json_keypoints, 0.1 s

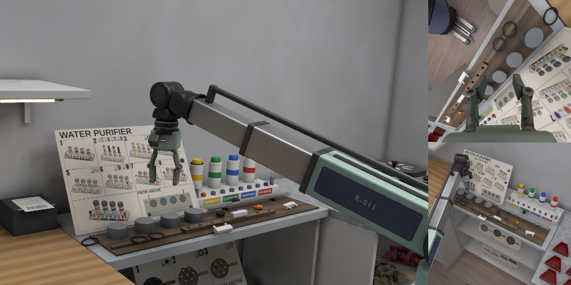R 754 200 160, 0 -1 -100, 77 64 0, 52. Base. Camera -327 943 495, 75 -64 -17, -64 -77 6
{"arm": {"points": [754.2, 200.2, 280.5, 726.3, 176.6, 160.6, 782.2, 222.6, 160.4]}, "base": [0.0, 0.0, 0.000]}

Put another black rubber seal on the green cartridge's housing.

{"arm": {"points": [733.3, 225.0, 207.5, 703.4, 205.4, 87.4, 763.8, 245.4, 87.6]}, "base": [-0.2, 0.0, 0.000]}
